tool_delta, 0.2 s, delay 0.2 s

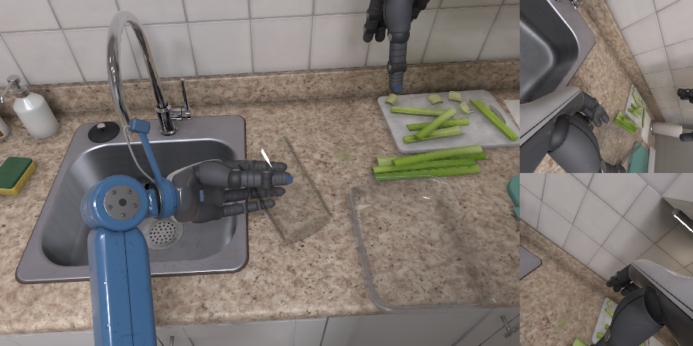R 213 378 617, 0 100 0, -4 0 100, 136, tips 21 -15 175, 30 148 177, 6 149 178, -18 150 173, -40 147 146. L 14 499 437, 100 1 3, 3 -68 -73, 90, tips 20 -11 177, 30 -121 178, 6 -124 178, -18 -122 173, -39 -119 155. Camera 674, -3 75 66, 100 4 0

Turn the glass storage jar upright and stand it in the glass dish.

R500500500500500500500 L512531581498484529485t502471498i499517499m500511499r500504500l500500500
